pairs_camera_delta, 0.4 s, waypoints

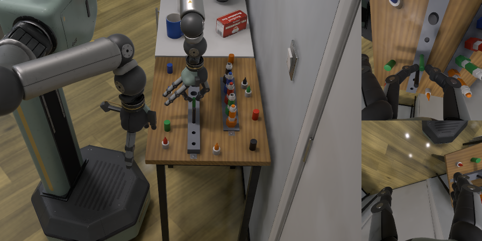R -120 62 1176, 1 69 73, 25 -70 66, 126, tips 0 -75 145, 23 74 147, 0 74 147, -23 74 147. L 48 -83 1530, 1 68 73, 98 -13 12, 11, tips 0 16 145, 23 -103 129, 0 -13 146, -23 -103 129. Base. Camera 1156, -1 -69 -73

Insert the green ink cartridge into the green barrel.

R: position x=+0 y=-1 z=+0 rotation rx=-0.1 ry=+0.0 rz=+0.0 | L: position x=+0 y=-3 z=-2 grip=-11 thumb thumb_x=+0 thumb_y=-12 thumb_z=-5 index index_x=+0 index_y=+9 index_z=+7 middle middle_x=+0 middle_y=+18 middle_z=-7 ring ring_x=+0 ring_y=+9 ring_z=+8 | base forward=+0 left=+0 turn_left=+0.0
